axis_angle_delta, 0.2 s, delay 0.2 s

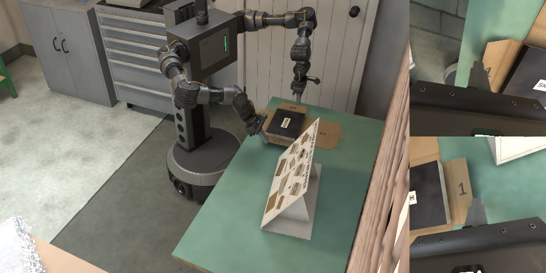R 623 -159 797, 53 21 -82, 38 -93 0, 0. L 545 202 793, 0 1 -100, 38 -93 -1, 0. Base. Camera 1519 -1311 2062, -58 50 -65, 69 72 -6

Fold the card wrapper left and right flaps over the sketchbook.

right position: 0.2 -0.6 -1.0; rotation: 0.75 0.60 -0.27 0.1
left position: -0.3 0.6 -1.1; rotation: -0.95 0.15 0.29 0.1
base: 0.0 0.0 0.0
